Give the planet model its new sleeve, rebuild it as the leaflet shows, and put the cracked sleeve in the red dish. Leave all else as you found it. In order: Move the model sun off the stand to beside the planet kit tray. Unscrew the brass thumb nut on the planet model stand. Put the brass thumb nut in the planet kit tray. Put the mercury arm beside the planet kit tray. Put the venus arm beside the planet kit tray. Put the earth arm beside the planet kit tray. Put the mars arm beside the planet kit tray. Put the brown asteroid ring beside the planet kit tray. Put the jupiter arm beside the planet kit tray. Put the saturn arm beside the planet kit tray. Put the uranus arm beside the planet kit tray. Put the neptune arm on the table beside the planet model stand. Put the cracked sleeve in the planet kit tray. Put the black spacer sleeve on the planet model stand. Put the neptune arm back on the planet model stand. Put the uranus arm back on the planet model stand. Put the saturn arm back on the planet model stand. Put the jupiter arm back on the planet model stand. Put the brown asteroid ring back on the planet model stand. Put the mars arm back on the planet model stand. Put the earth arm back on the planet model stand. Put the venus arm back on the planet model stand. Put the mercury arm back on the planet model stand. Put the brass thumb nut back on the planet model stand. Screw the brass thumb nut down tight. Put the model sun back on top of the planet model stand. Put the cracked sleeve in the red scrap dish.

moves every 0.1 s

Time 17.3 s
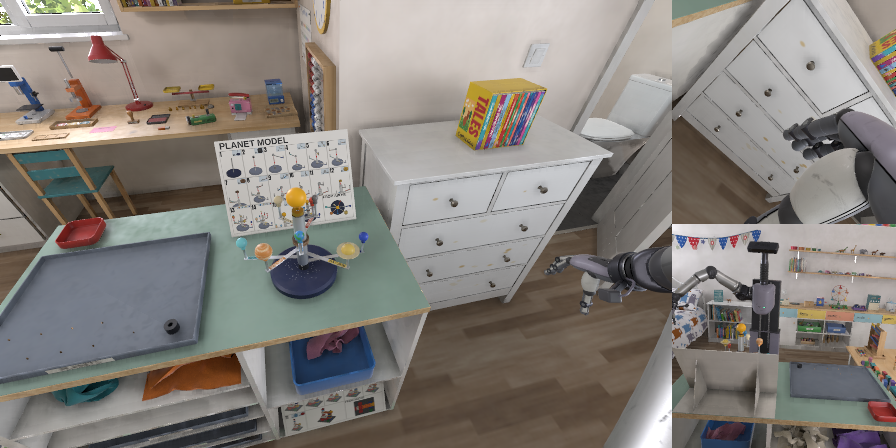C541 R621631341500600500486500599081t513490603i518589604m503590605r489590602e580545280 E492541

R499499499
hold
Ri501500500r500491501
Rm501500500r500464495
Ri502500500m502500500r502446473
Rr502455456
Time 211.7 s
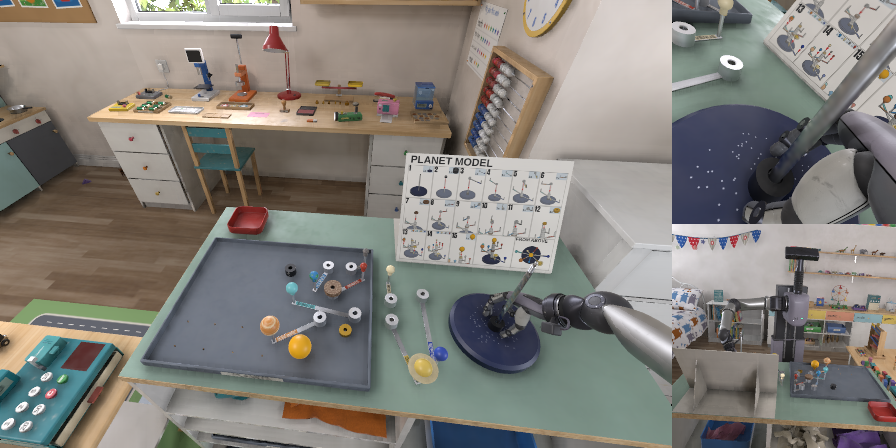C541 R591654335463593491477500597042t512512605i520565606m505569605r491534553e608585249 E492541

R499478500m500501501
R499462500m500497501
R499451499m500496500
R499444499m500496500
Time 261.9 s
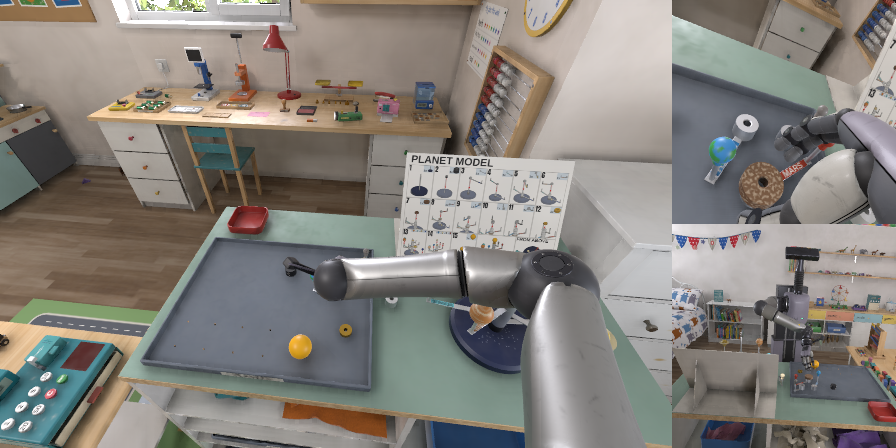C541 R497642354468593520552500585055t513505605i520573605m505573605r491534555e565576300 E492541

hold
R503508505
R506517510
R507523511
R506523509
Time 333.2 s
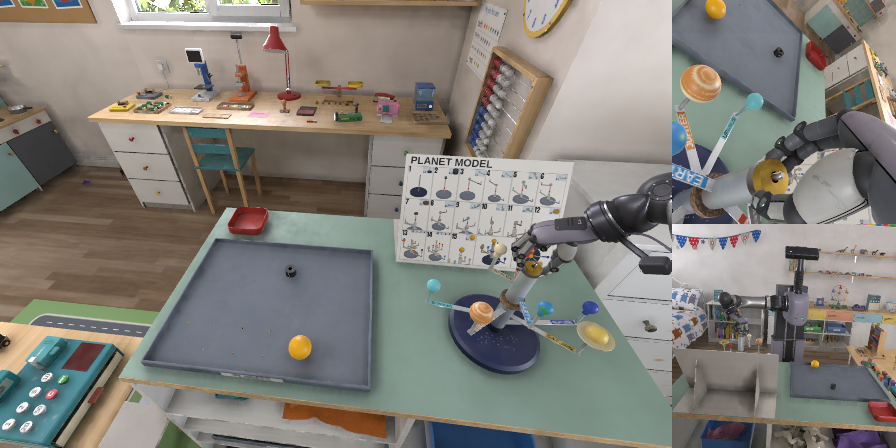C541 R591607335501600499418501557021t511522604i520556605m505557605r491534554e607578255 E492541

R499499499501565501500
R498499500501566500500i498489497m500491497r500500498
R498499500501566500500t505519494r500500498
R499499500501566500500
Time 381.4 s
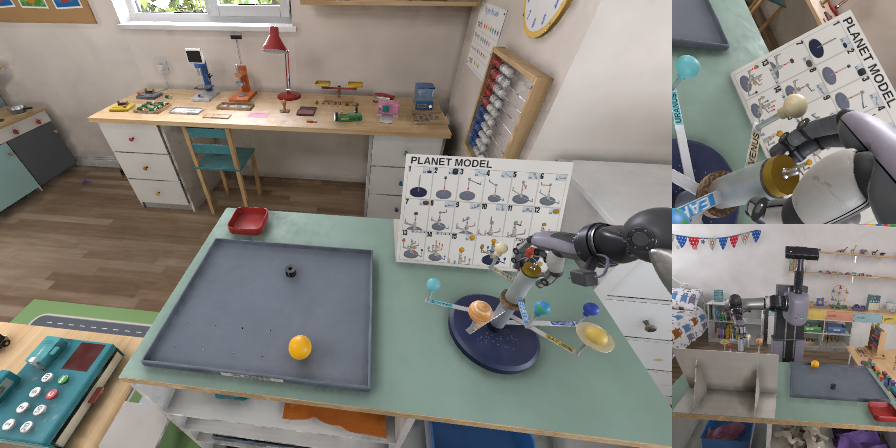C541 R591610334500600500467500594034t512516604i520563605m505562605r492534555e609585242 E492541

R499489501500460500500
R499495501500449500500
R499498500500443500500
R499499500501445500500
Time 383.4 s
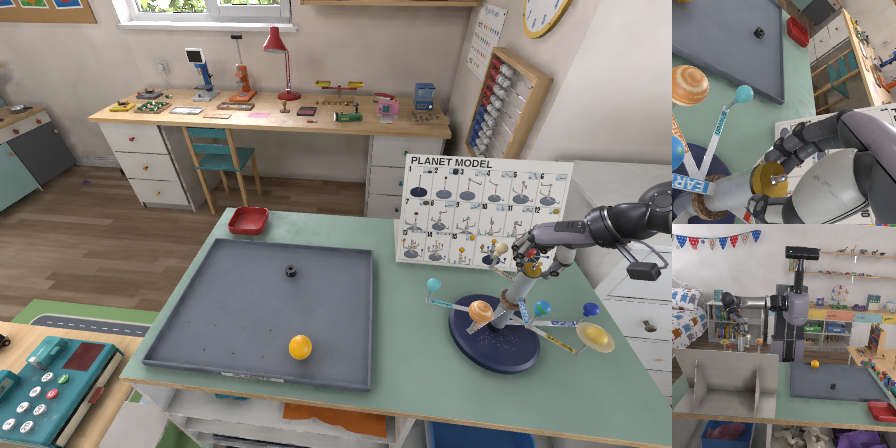C541 R590607335501600499429501571024t512519604i521555606m505557606r492534555e608580251 E492541

R500499501501566500500t502520495i498492497m500488496
R500499500501566500500t502518495i498491497m500487495r500500497
R500499500501566500500i498490497m500487495
R500499500501566499500t504517495r500500498
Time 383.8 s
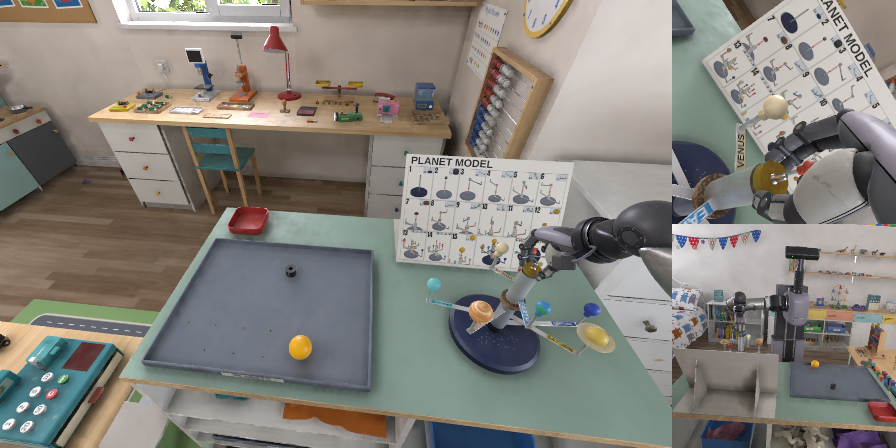C541 R590607334500600499503501600021t510522604i520555605m506557606r492534552e610585243 E492541

R500499500501566499500m499486495r500500498
R500499499501563499500t505517495r500500498
R501498499502544499500
Rt507518495r500500498
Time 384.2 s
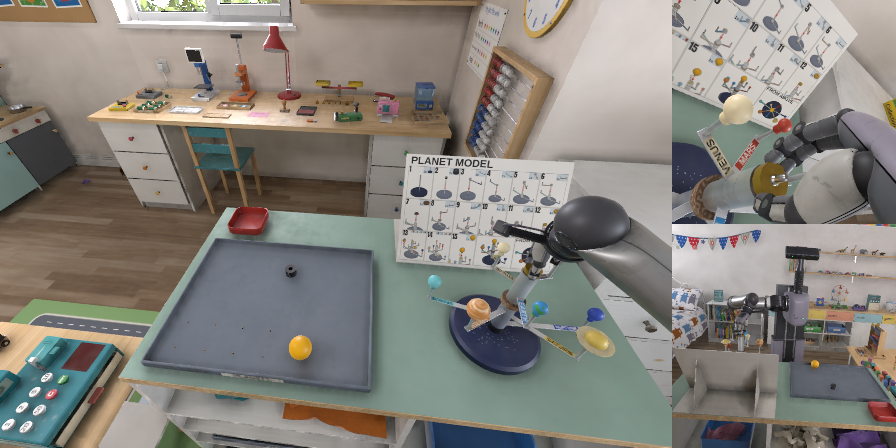C541 R591607334500600500564500577021t509521604i521554605m505556606r492534550e609581249 E492541

R500499498500507500500
R500499498
Rt509519495i498492498r500501498
hold
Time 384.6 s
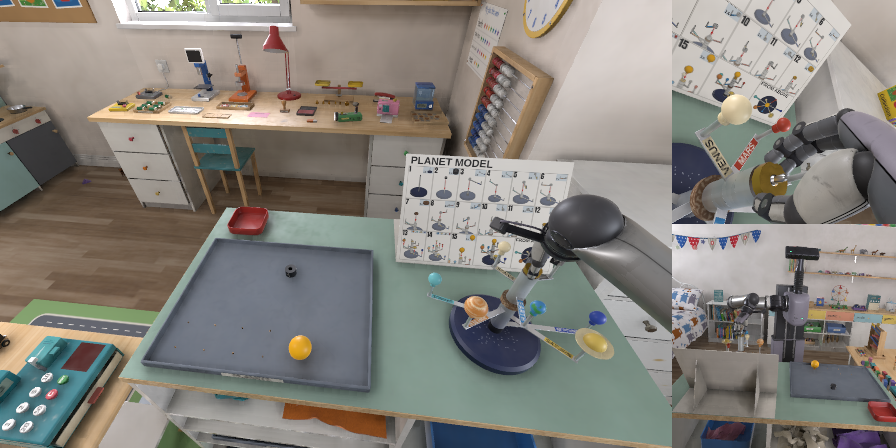C541 R591607335500600500566500575021t510521604i521554605m505556606r492534548e608580250 E492541

R499499498500500500500
Rt507514496i498494498m499490496
Rt502505499i499498499m500497499
Rt499499500i500501500m500501500r500500501
Rt499498500i500502500m500502500
Rt500497500i500503500m500503500
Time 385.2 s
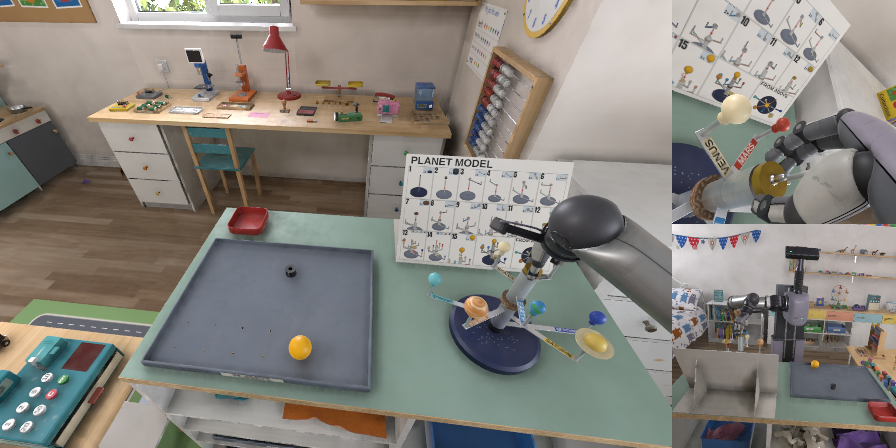C541 R591607335500600500566500575025t509520604i521556605m505558606r492535548e608580250 E492541

R499499499t500496500i500503500m500504500
Rt502489500i499513500m500511499r500499503
Rt502482500i499521499m500518499r500499505
R499499500t502485500i499517500
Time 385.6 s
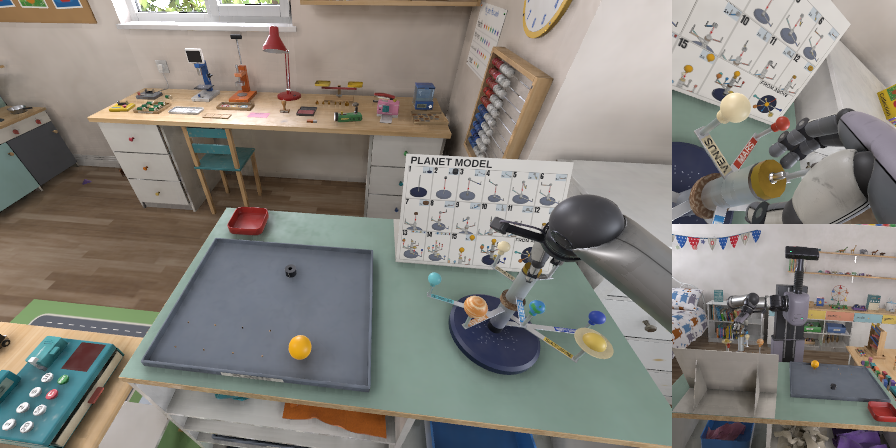C541 R591607334500600500566500575045t511510604i520568606m505568606r492534550e608580250 E492541

Rt502491500r500500504
Rm500503500r500500503
hold
R499497500
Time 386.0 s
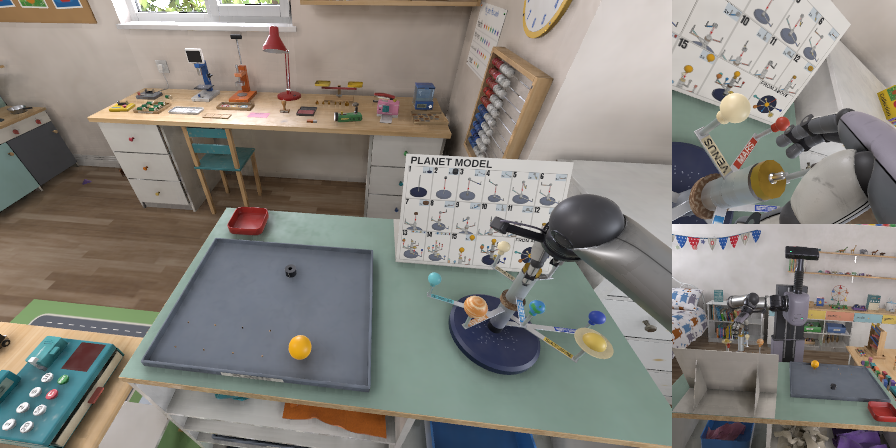C541 R591607335500600500566500575064t513501604i520577605m505577605r492534555e608580250 E492541

R499485500
R497473499
R485466498500498500500
R471471495500496500500
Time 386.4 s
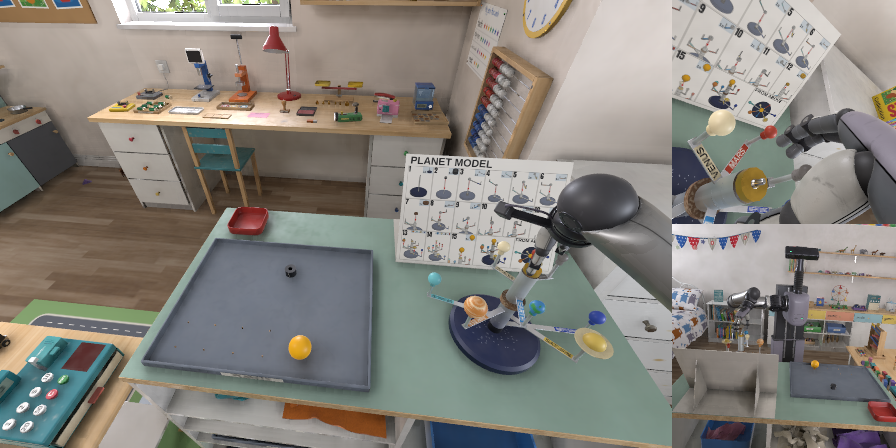C541 R588598334500600500565500576064t513501604i520577605m505577605r492534555e608578252 E492541

R454489493500494500500
R442509491500492500500
R435523490500491500500e494496518
R433528490500491500500
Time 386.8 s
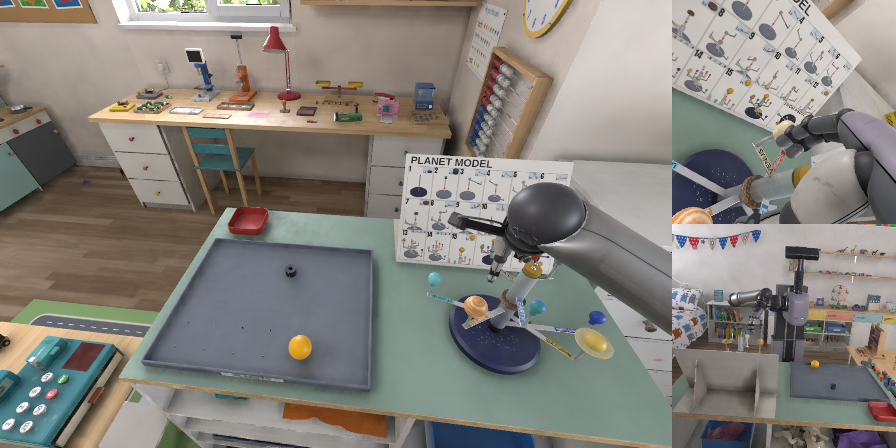C541 R568601331501600500558499582064t513501604i520577605m505577605r492534555e606575257 E492541

R432529490500491500500
R432528490500491501500
R432528489499491501500
R433528489499491500500e474491542
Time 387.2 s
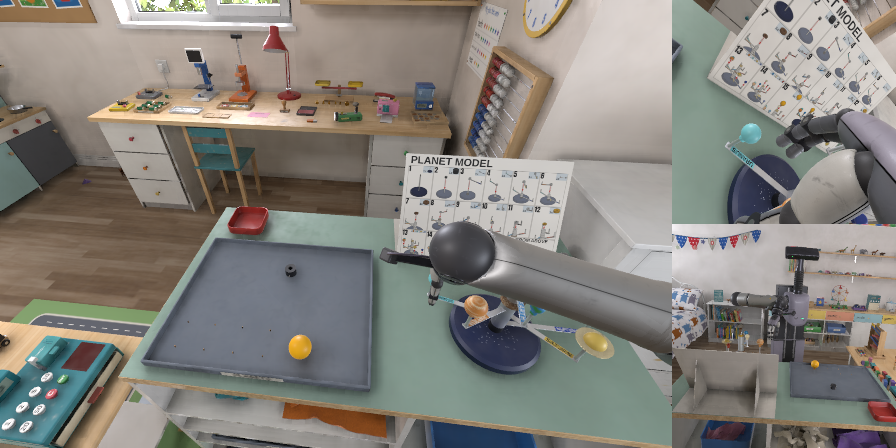C541 R544611327500600500548500588064t513501604i520577605m505577605r492534555e601571269 E492541

R433527489500491500500
R432528489500490500500
R432528489500490501500
R433528489500491501500e452501543
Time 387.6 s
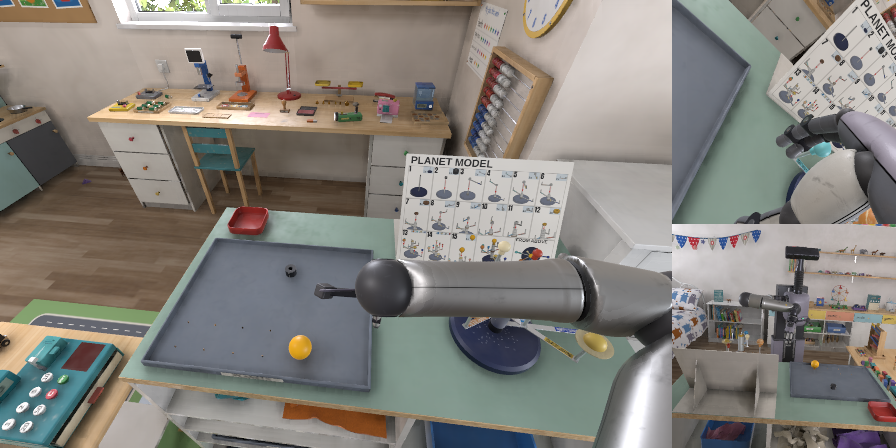C541 R520622323501600500537500593064t513501604i520577605m505577605r492534555e587569285 E492541

R433527489500491501500e445507541
R433527489500491500500
R433527489500491500500
R436527489500491500500e440514525
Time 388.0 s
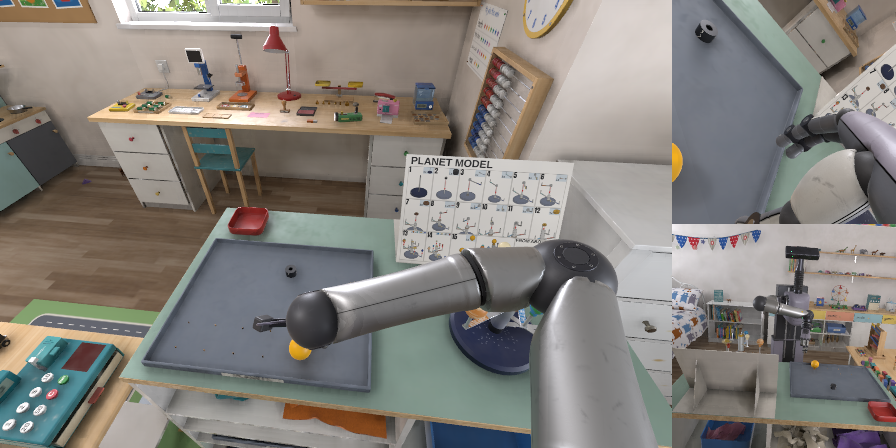C541 R496632320501600500527500596064t513501604i520577605m505577605r492534555e566571299 E492541

R445523490500492501500
R457517492500494501500
R474510495
hold
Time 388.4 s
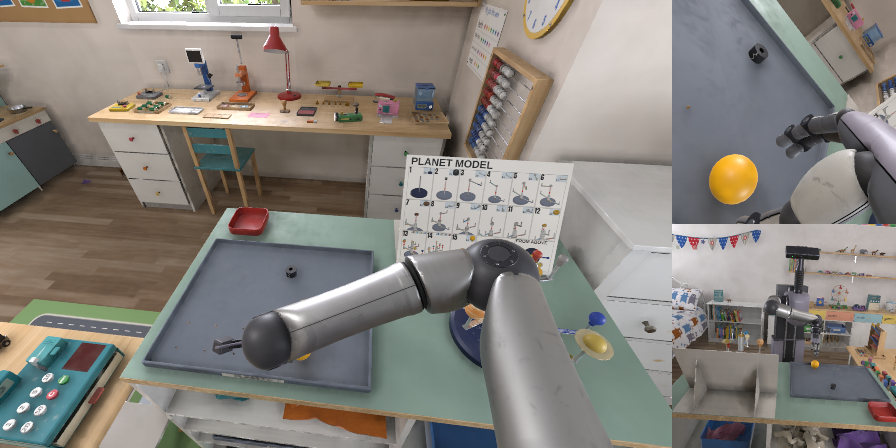C541 R482639317501600500521500598064t513501604i520577605m505577605r492534555e550576304 E492541

hold
hold
hold
hold
R500508503500499500500e503508500
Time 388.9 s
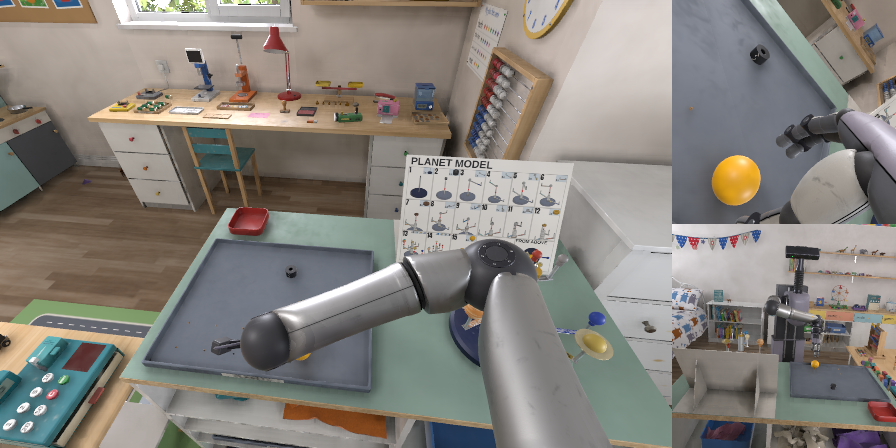C541 R482639317500600500521500598064t513501604i520577605m505577605r492534555e550576304 E492541

R501516507
R502523509
R502523508
R501521505
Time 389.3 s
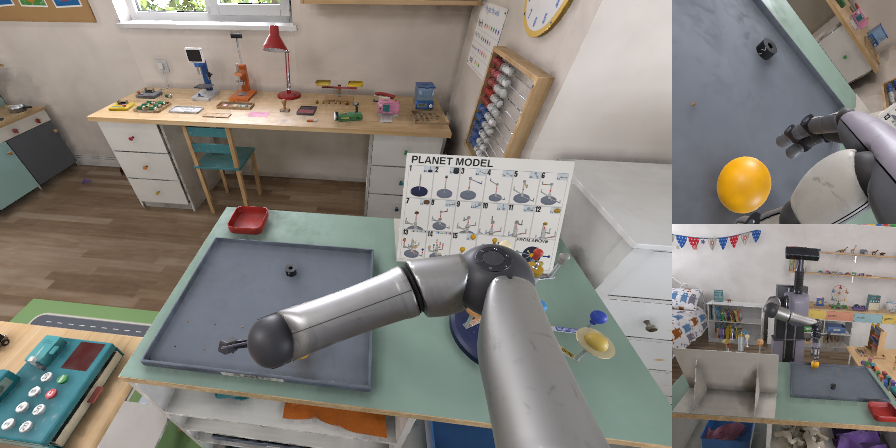C541 R482644320500600499520500598064t513501604i520577605m505577605r492534555e550579304 E492541

R500519502
R500517500
R500516499
R500510499
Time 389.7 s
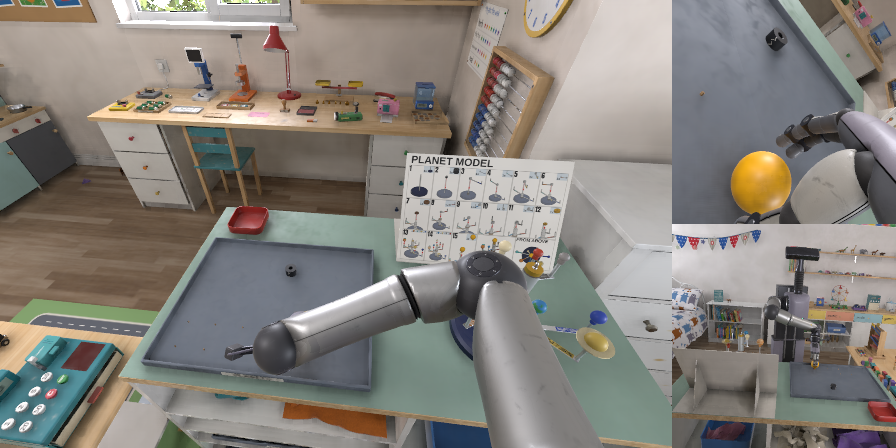C541 R483651321500600500520500598064t513501604i520577605m505577605r492534555e549582304 E492541

hold
hold
hold
Rt500506500i500496500m500495500
R499500500
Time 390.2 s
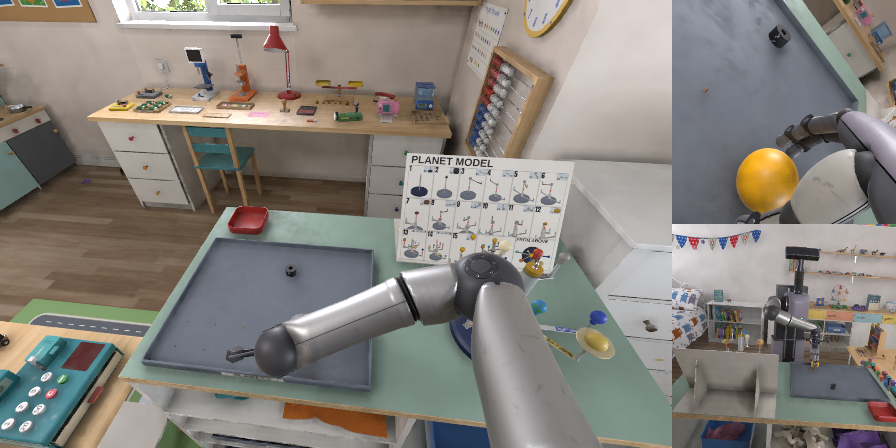C541 R483652321500600500520500598059t513503604i520576605m505575605r492534555e549582304 E492541

Ri500496500m500495500
Rt500505500i500496500m500495500
Rt500505500i500496500m500495500
Rt500505500i500496500m500495500
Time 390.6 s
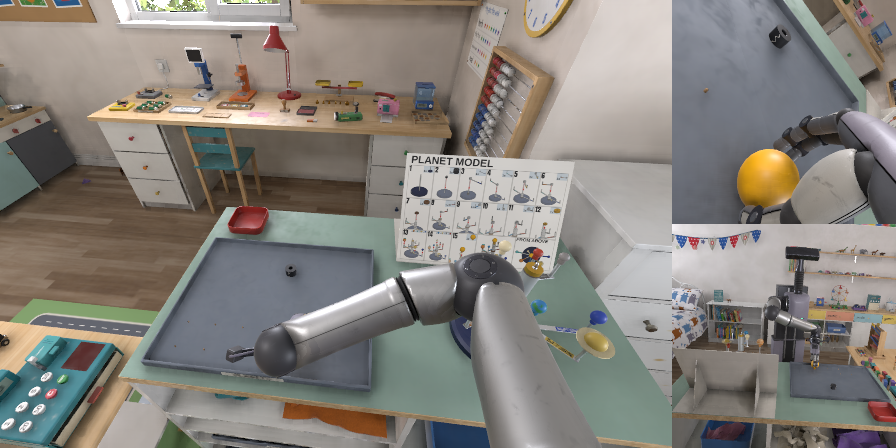C541 R483653321500600500520500598048t513509604i520571605m505569605r492534555e549582305 E492541

Rt500505500i500496500m500495500
Ri500495500m500495500
Rt500499500i500495500m500500499
Ri500495500
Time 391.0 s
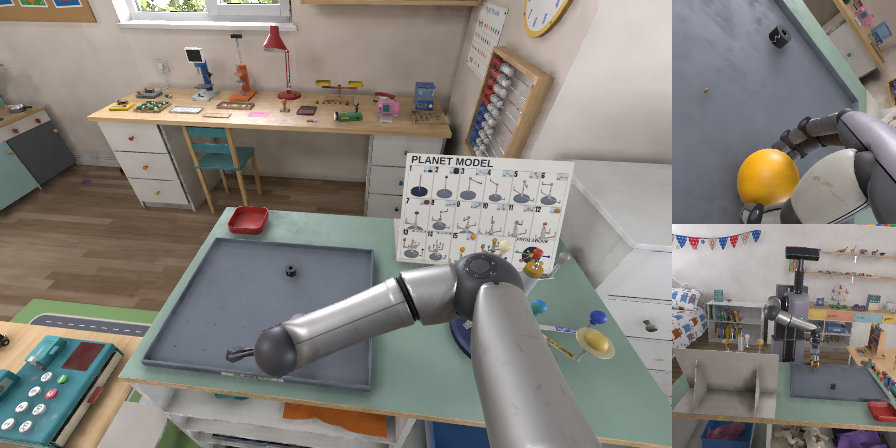C541 R483652321500600500520500598045t513509605i520567606m505567605r492534555e549582304 E492541

Rt500513498i500495499m500494498r500500499
Rt502528494i499490498m500487497r500500498
Rt503538489i498485497m500482496
R500499499t503535489i498484497m500483495r500500498
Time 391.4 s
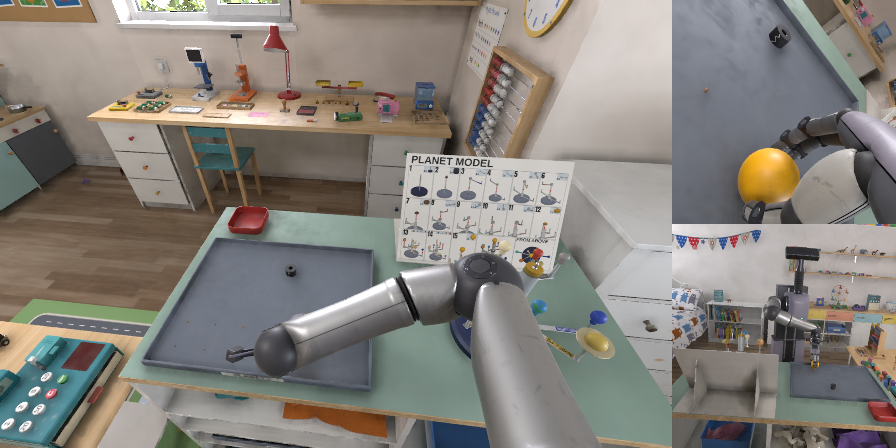C541 R483652321500600500520500598041t513513604i520566605m505566605r492534553e549582305 E492541

R500495499t503536488i498482496m500481494r500500498
R500488499r500500498e503498500
R502475500r500500498
R508461501
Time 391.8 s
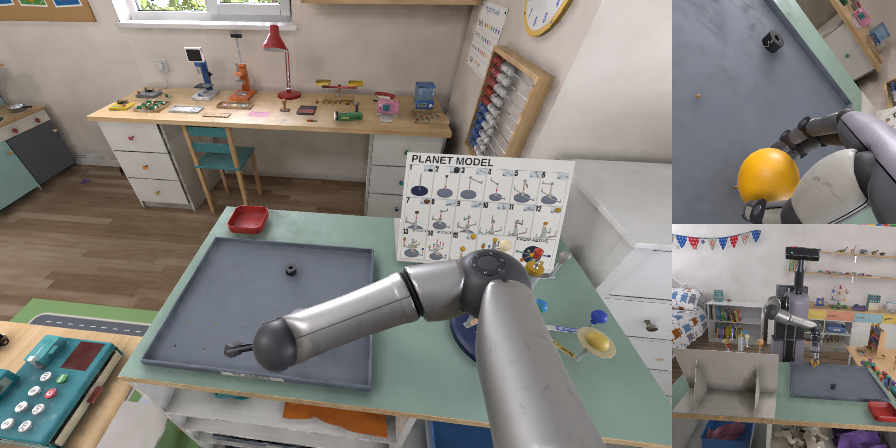C541 R483646321500600500520500598040t513513604i520566605m506566605r492534551e550580304 E492541

R521453502500498500500t503535488r500500498
R539453504500496500500e551473484
R555458506500495500500e565481475
R565463507500494500500r500501498e574487464
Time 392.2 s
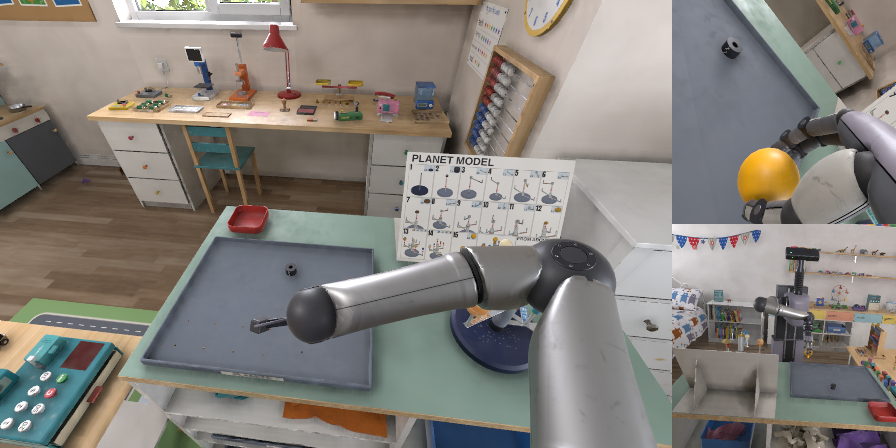C541 R498630323500600500515500599040t513513604i520566605m506566605r492534549e566571299 E492541

R568466507500494500500e573491455
R568468507500494499500e568497448
R568468507500494499500e561502442
R568468508500494499500m499480494r500501499e555509438
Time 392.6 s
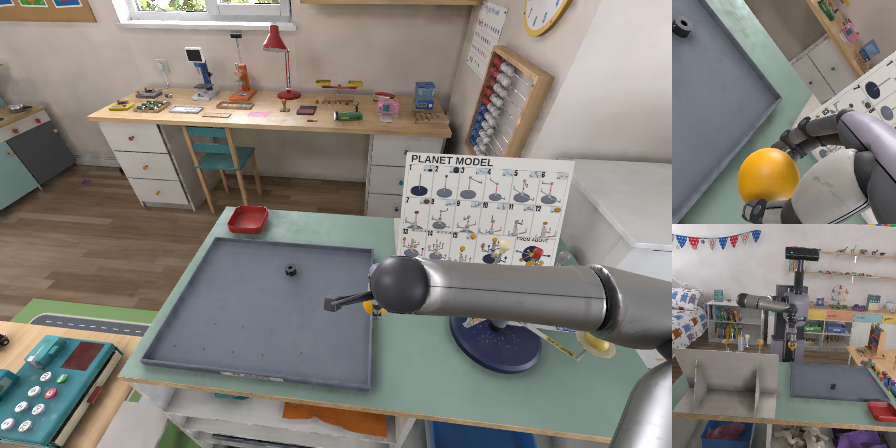C541 R523619326500600500507500600040t513513604i520566605m506566605r492535548e591570282 E492541

R568468508500494500500
R568468508500494500500
R568468508500493500500
R568468508500493499500
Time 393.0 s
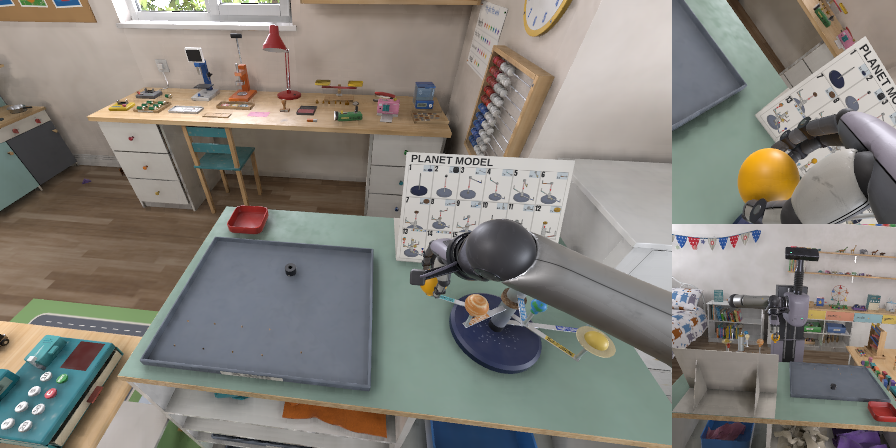C541 R548607329499600500499500600040t513513604i520566605m505566605r492536547e605575260 E492541

R568468508500493499500
R568468508500494499500
R568468508500494499500
R568467508500494499500
